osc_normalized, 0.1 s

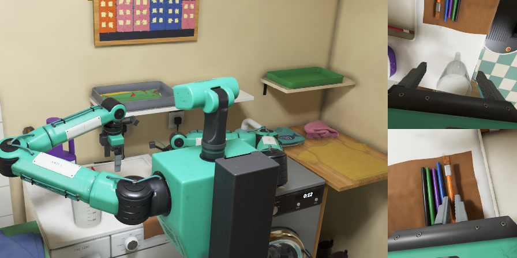R 556 -31 44, 2 55 -83, 100 -1 2, 11. L 467 171 225, 10 0 -100, -100 1 -10, 101. Base. Camera -1005 691 991, 80 -47 -38, -49 -87 5

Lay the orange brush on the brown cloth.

[-0.056, -0.010, -0.007, 0.000, 0.000, 0.000, 0.85, 0.000, 0.000, 0.000, 0.000, 0.000, 0.000, -0.84, 0.000, 0.000, 0.000]
